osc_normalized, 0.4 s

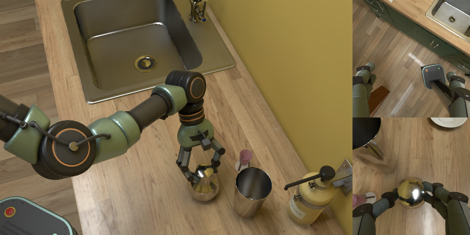R 320 -678 90, -33 -39 -86, -77 64 0, 37, tips 0 -28 145, 12 26 146, -12 26 146. L 332 324 527, 32 -1 -95, -23 -97 -7, 126, tips 0 75 145, 12 -74 147, -12 -74 147. Camera -120 -820 966, 52 26 -81, 44 -90 0

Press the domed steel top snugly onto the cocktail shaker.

[0.003, -0.013, 0.480, 0.002, -0.011, 0.072, 0.64, 0.000, 0.000, 0.000, 0.000, 0.000, 0.000, 0.000, 0.000, 0.000, -0.001, -0.002, 0.000, 0.000, 0.000, 0.000, -1.00, 0.000, 0.000, 0.000, 0.000, 0.000, 0.000, 0.000, 0.000, 0.000]
